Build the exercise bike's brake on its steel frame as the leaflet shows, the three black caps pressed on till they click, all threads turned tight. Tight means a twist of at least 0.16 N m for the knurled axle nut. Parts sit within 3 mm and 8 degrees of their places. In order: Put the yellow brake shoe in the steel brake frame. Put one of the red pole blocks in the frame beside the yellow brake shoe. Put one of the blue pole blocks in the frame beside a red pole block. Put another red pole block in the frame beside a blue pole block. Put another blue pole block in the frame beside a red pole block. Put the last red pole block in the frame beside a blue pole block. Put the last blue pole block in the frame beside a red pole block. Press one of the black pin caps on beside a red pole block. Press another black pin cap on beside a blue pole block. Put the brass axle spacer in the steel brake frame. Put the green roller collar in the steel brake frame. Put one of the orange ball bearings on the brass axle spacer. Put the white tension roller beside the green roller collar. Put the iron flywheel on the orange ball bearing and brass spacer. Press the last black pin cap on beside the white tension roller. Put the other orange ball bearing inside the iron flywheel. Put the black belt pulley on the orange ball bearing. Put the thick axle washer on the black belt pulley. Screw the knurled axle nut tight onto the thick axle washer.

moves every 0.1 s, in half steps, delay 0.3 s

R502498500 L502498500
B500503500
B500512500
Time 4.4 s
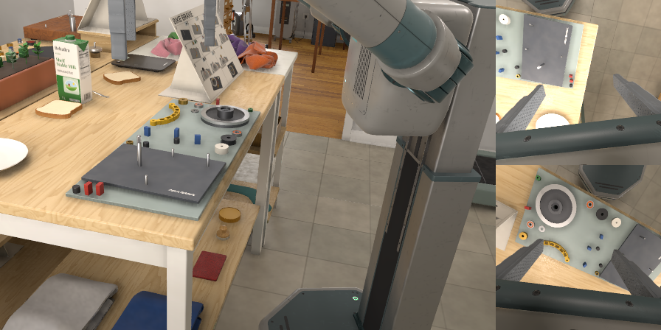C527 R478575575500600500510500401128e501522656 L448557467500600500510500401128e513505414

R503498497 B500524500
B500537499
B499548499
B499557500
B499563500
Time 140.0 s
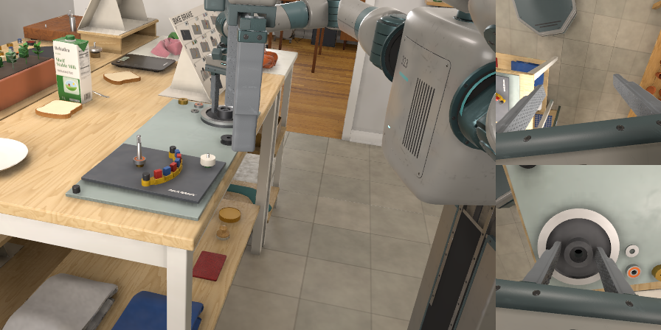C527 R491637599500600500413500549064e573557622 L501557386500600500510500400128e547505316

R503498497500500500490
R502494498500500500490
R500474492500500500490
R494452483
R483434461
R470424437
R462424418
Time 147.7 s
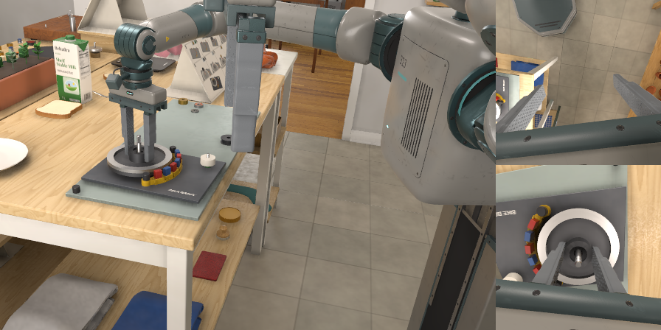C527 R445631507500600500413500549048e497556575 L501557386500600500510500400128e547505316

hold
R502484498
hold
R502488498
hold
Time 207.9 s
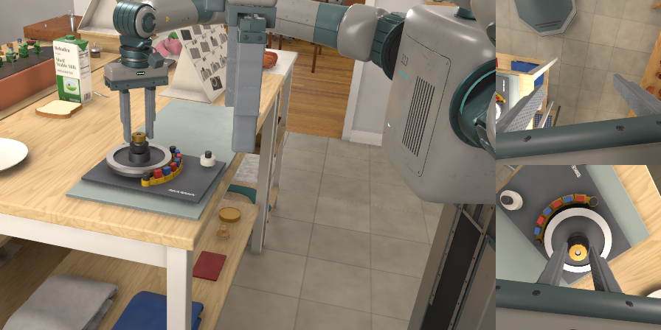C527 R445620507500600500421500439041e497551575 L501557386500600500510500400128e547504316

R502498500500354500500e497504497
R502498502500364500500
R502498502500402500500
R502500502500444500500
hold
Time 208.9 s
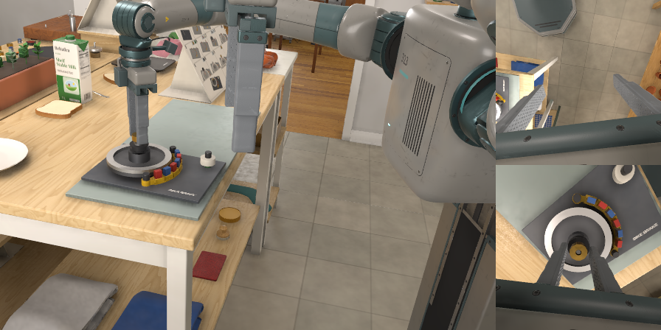C527 R445620507500600500550500414041e497552575 L501557386500600500510500400128e547504316

hold
hold
R502498500500528500500
R502498500500572500500
R502498500500612500500e497498495
R502498500500636500500
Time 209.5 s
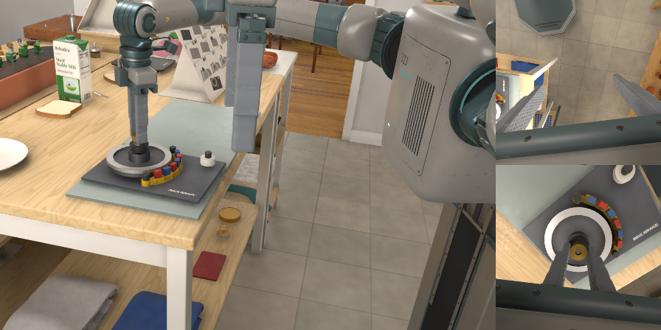C527 R445620507500600500551500414030e497552575 L501557386500600500510500400128e547504316

R504498499500644500500
R504498499500646500500
R504498499500646500500e497494495
R504498499500646500500
R504498499500648500500
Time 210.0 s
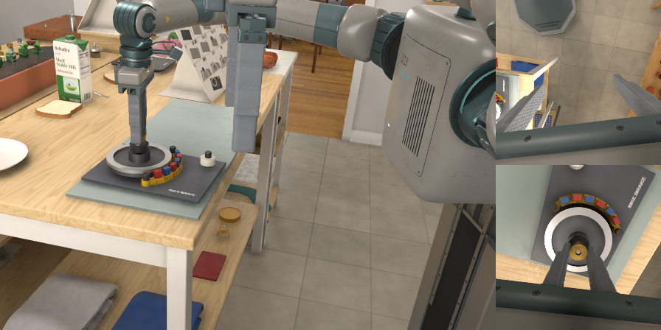C527 R445620507500600500485500401030e497551575 L501557386500600500510500400128e547504316

R504498499500648500500
R502498500500648500500
R502498500500648500500e497496495
R502498498500648500500
R502498498500648500500
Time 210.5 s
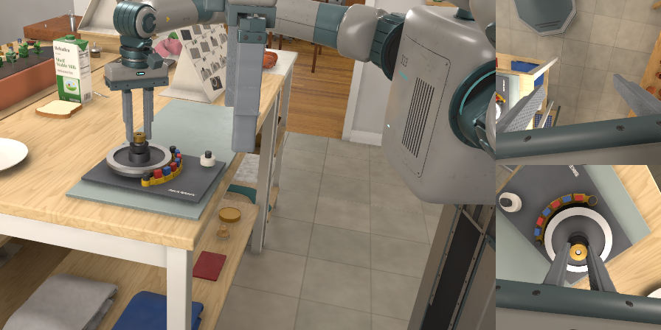C527 R445620507500600500409500459030e497550575 L501557386500600500510500400128e547504316

R502498498500646500500
R502498498500646500500
R502498500500646500500e497494495
R502498500500648500500
R502498500500648500500
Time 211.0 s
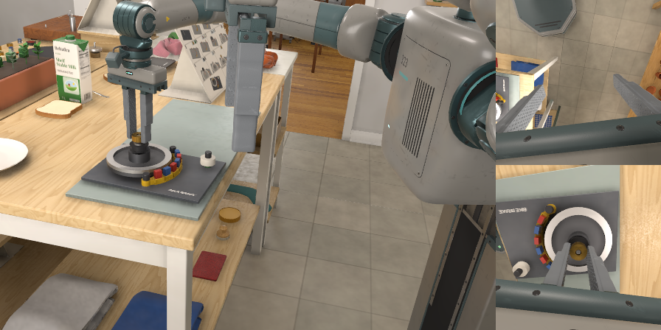C527 R445620507500600500412500547030e497550575 L501557386500600500510500400128e547504316

R502498500500648502500
R502498500500648502500
R502498500500648502500e497494495
R502498500500648500500
R502498500500646500500
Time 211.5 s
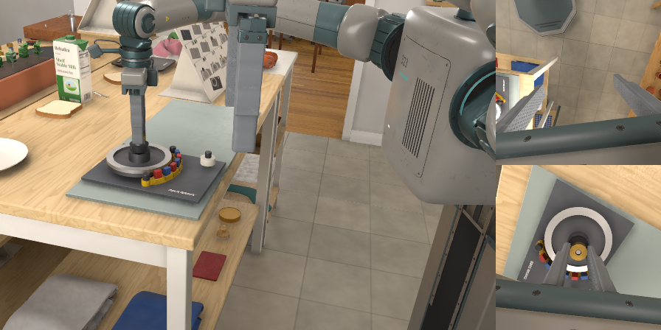C527 R445620507500600500502500600030e497549574 L501557386500600500510500400128e547504316

R502498500500646500500
R502498500500646500500
R502498500500620500500
R502498500500576500500
R502498500500536500500
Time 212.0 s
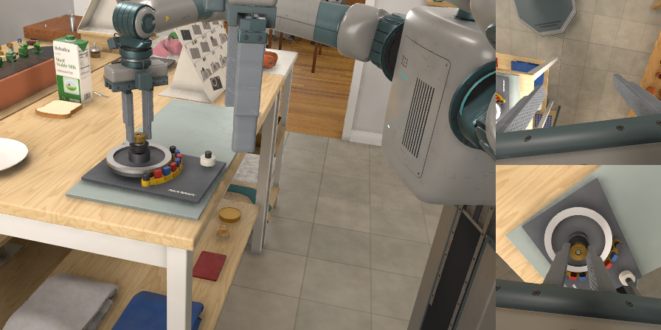C527 R445620507500600500586500552030e497548575 L501557386500600500510500400128e547504316

hold
hold
hold
R502498500500500500511
hold
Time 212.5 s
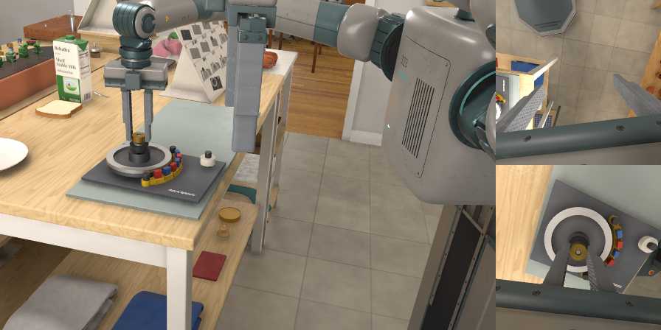C527 R445620507500600500600500501030e497548575 L501557386500600500510500400128e547504316

hold
hold
R502498502500490500500
R502498502500452502500e497494495
R502498502500408502500
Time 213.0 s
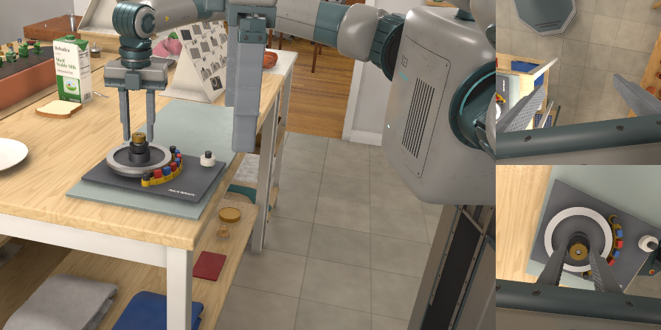C527 R445620507500600500600500501041e497548575 L501557386500600500510500400128e547504316

R502498500500374500500
R502498500500360500500
R502498500500356500500
R502498500500354500500
R502498502500352500500e497504497
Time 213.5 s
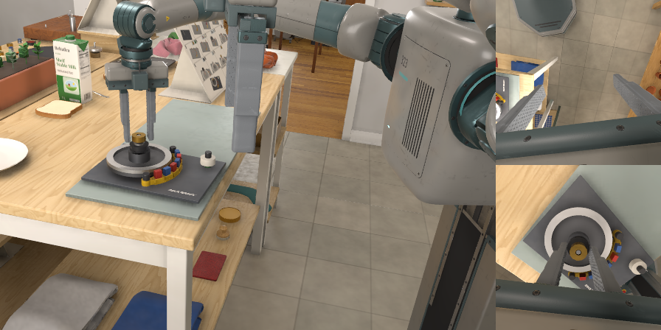C527 R445620507500600500593500538041e497548575 L501557386500600500510500400128e547505316

R502498502500352500500
R502498502500352500500
R502498500500354500500
R502498500500354500500
R502498500500352500500e497500495
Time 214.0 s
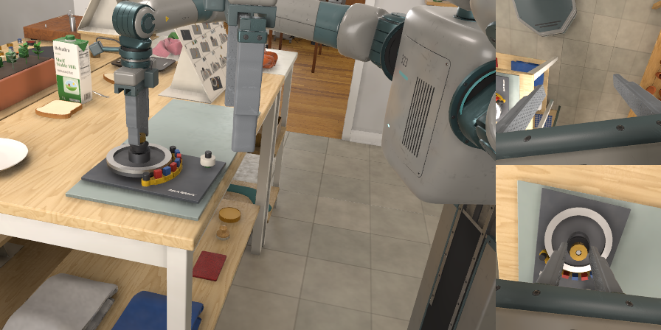C527 R445620507500600500509500600041e497549574 L501557386500600500510500400128e547504316

R502498500500352500500
R502498500498352500500
R502496500498354500500
R502498502500354500500
R502498502500354500500
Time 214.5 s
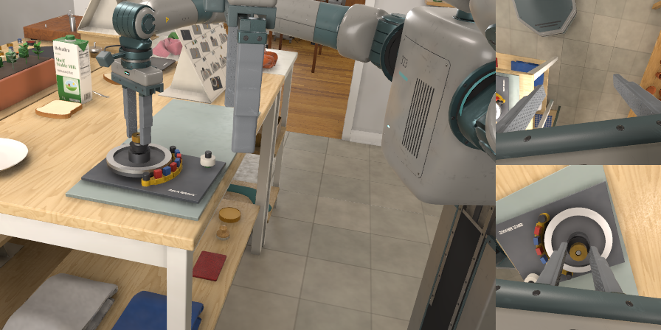C527 R445620507500600501420500560041e497550574 L501557386500600500510500400128e547505316

R502500502500352500500e497504497
R502498500500352500500
R502498500500352500500
R502498500500352500500
R502498500500354500500e497498495
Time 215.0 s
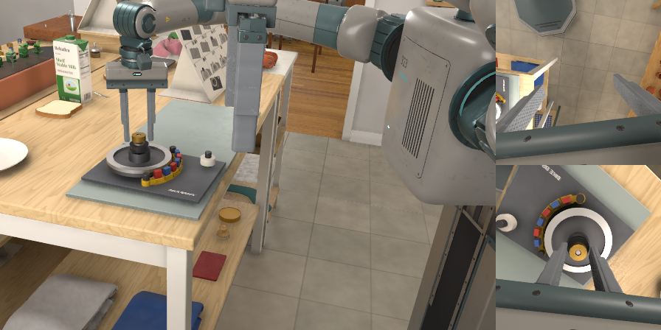C527 R445620507500600500406500465041e497551575 L501557386500600500510500400128e547505316

R502498502500354500500
R502498502500354500500
R502498500500352500500
R502498500500362500500
R502498500500402500500
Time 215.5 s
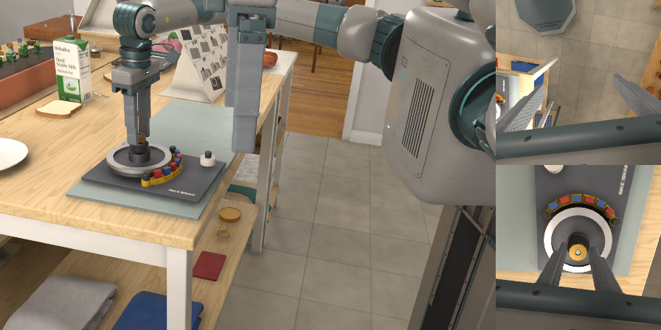C527 R445620507500600500479500402041e497551575 L501557386500600500510500400128e547505316

R502498502500446500500
hold
hold
hold
R502498500500500502460
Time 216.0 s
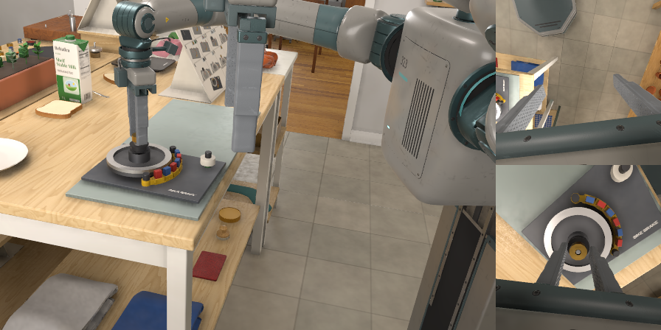C527 R445620507500600500549500413041e497552575 L501557386500600500510500400128e547505316

R502498500500500502460
R502498500500500500469
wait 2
R502498500500528500500
R502498500500570500500
R502498500500612500500e497492495
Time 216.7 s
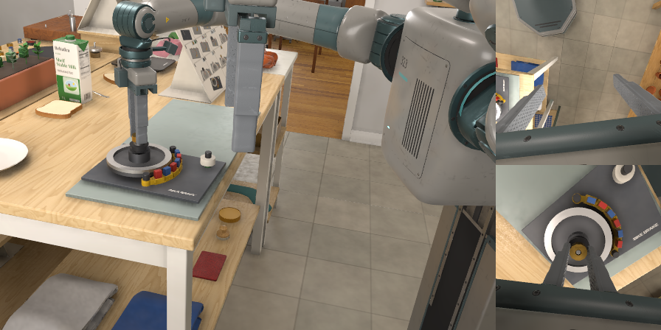C527 R445620507500600500550500414031e497552575 L501557386500600500510500400128e547505316

R502498500500634500500
R502498500500644500500
R502498500500646500500
R502498500500648500500
R502498500500648500500
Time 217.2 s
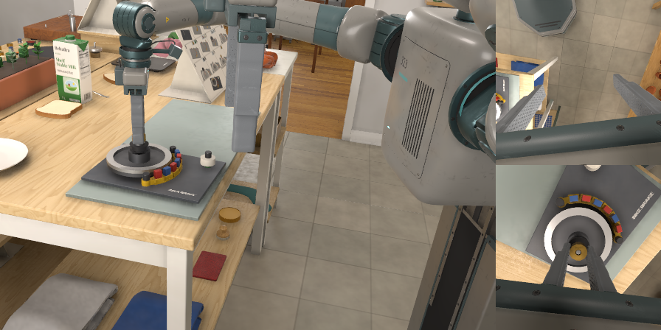C527 R445620507500600500505500400031e497551575 L501557386500600500510500400128e547505316

R502498500500648500500
R502498500500646500500e497492495
R502498500500646500500
R502498500500646500500
R502498500500648500500
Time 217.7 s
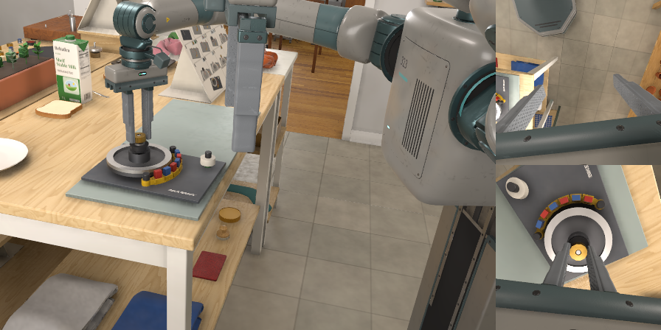C527 R445620507500600500419500442031e497551575 L501557386500600500510500400128e547505316

R502498500500648500500
R502498500500648500500
R502498500500648500500
R502498500500648500500e497494495
R502498500500648500500
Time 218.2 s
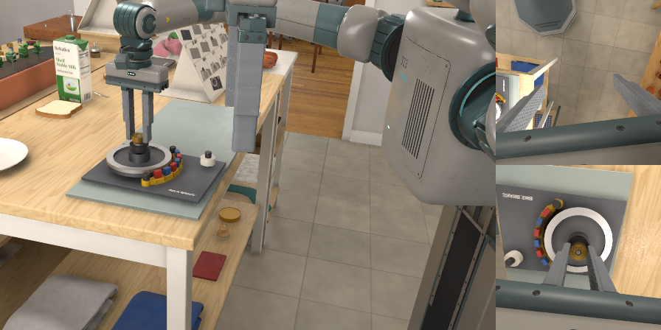C527 R445620507500600500404500528031e497550575 L501557386500600500510500400128e547505316

R502498500500646500500
R502498500500646500500
R502498500500646500500
R502498500500648500500e497496495
R502498500500648500500
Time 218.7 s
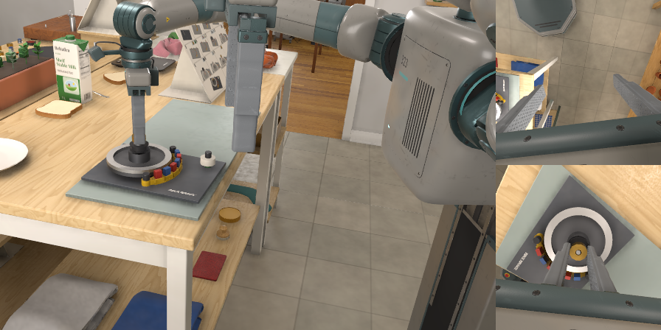C527 R445620507500600500473500596031e497549575 L501557386500600500510500400128e547504316

R502498500500648500500
R502498500500648500500
R502498500500648502500e497494495
R502498500500620502500
R502498500500576500500
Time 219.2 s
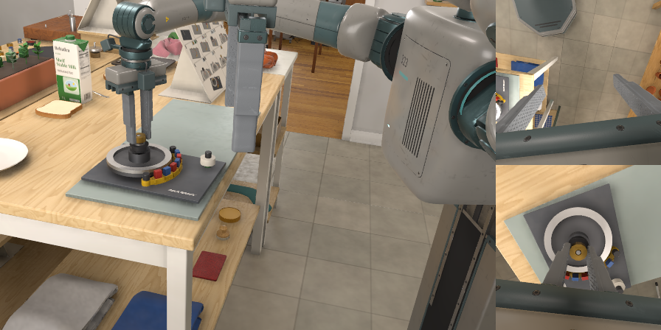C527 R445620507500600500566500575031e497549574 L501557386500600500510500400128e547504316

hold
hold
hold
hold
R502498500500500502510
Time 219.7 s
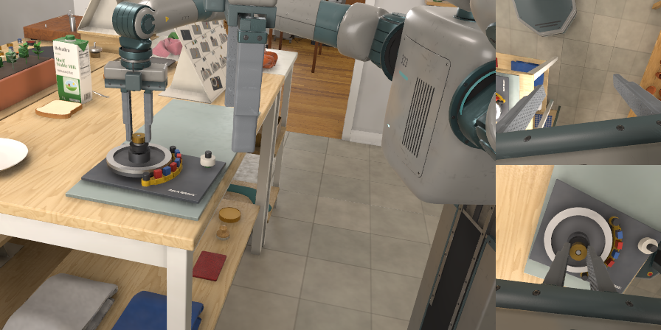C527 R445620507500600500600500502031e497548574 L501557386500600500510500400128e547504316

hold
hold
hold
R502498502500490500500
R502498502500452500500
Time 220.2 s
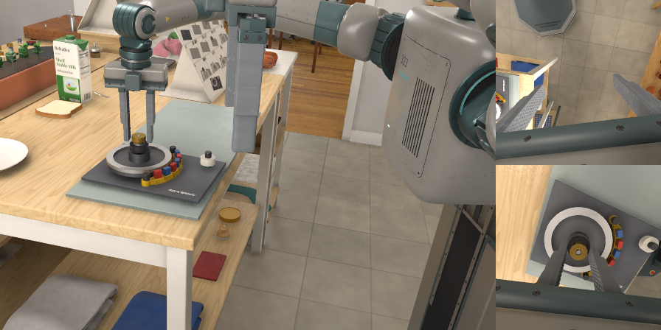C527 R445620507500600500600500501041e497548574 L501557386500600500510500400128e547504316

R502498500500408500500
R502498500500374500500
R502498500500360500500
R502498502500354500500e497504497
R502498502500354500500
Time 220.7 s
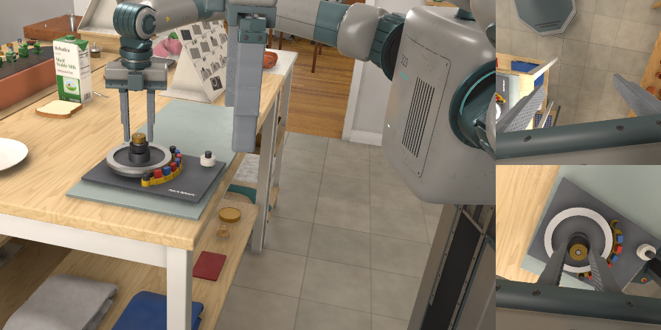C527 R445620507500600500598500520041e497548574 L501557386500600500510500400128e547504316

R502498502500352500500
R502498500500354500500
R502498500500352500500
R502498500500354500500e497500495
R502498500500352500500
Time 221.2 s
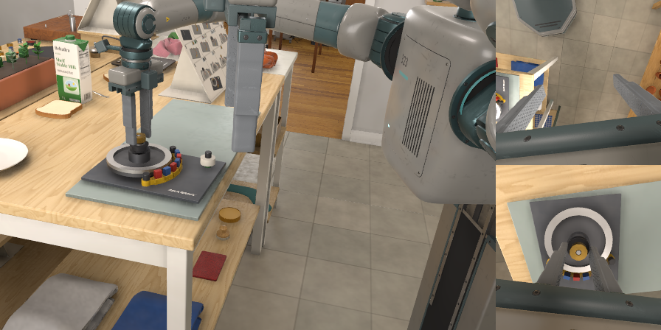C527 R445620507500600500538500593041e497549575 L501557386500600500510500400128e547504316

R502498502500352500500
R502496500500352500500
R502498502500354500500
R502498500500354500500
R502500500500354500500e497504497
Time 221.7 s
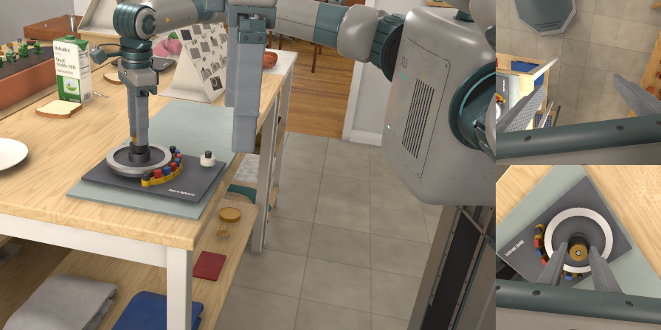C527 R445620507500600500442500581041e497550575 L501557386500600500510500400128e547505316

R502500500500352500500
R502498500500352500500
R502498502500352500500
R502498502500354500500e497504497
R502498502500354500500
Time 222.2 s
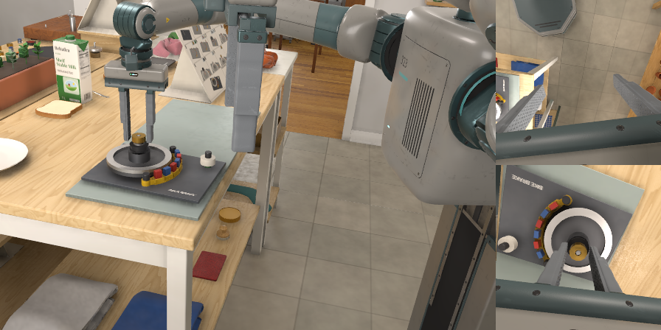C527 R445620507500600500400500495041e497551575 L501557386500600500510500400128e547504316

R502498500500354500500
R502498500500352500500
R502498500500352500500e497500495
R502498500500352500500
R502498500500364500500
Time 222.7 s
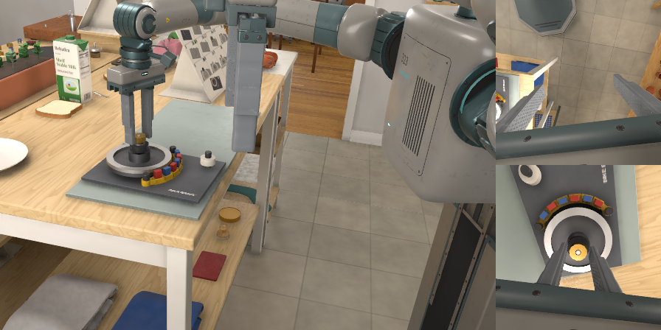C527 R445620507500600500451500413041e497551575 L501557386500600500510500400128e547504316

R502498500500402500500
hold
R502498502
hold
hold
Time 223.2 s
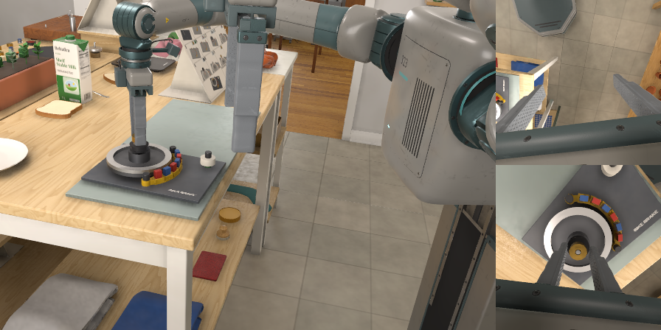C527 R445620507500600500542500409041e497552575 L501557386500600500510500400128e547504316

R504498501500500502460
hold
R504498499
R504498499500500500500
hold
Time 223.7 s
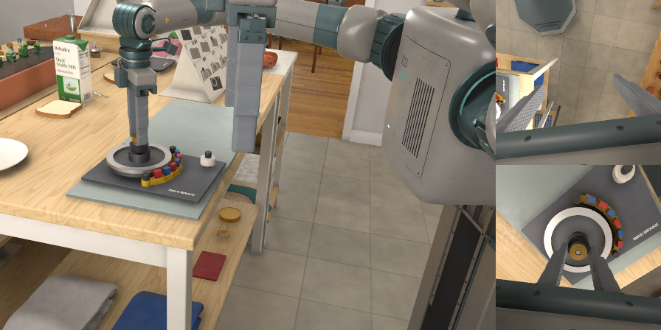C527 R445620507500600500550500414029e497552575 L501557386500600500510500400128e547504316

R504498499500528500500
R504498499500570500500
R504498499500612500500
R504498499500634500500e497494495
R504498499500644500500
R504498499500648500500
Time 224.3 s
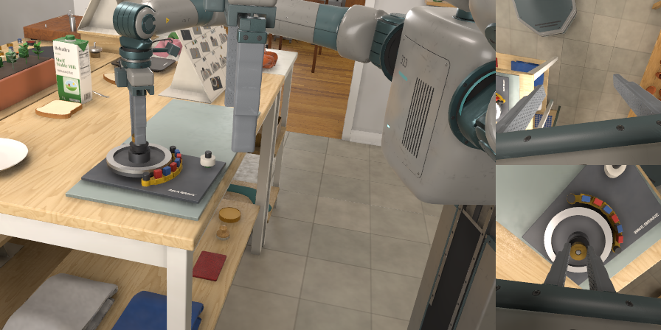C527 R445620507500600500533500405029e497552575 L501557386500600500510500400128e547504316

R504498499500648500500
R504498499500648500500
R504498499500648500500
R504498499500648500500e497494495
R504498499500648500500
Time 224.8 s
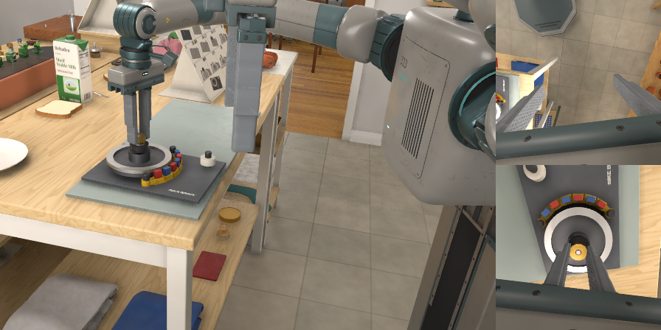C527 R445620507500600500440500420029e497551575 L501557386500600500510500400128e547505316

R503498497500648500500
R502498498500648500500
R502498498500648500500
R502498498500648500500e497496495
R502498498500648500500
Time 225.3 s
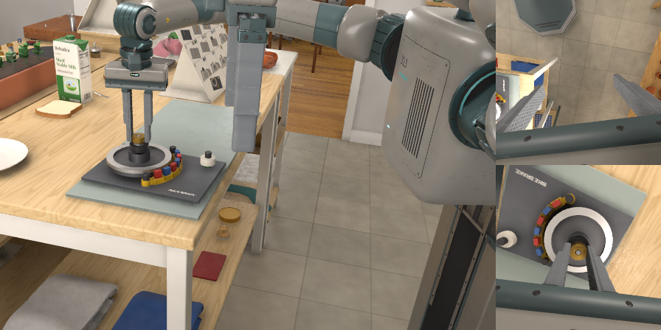C527 R445620507500600500400500508029e497550575 L501557386500600500510500400128e547504316

R502498500500648500500
R502498500500646500500
R502498500500646500500
R502498500500646500500e497494495
R502498500500648500500
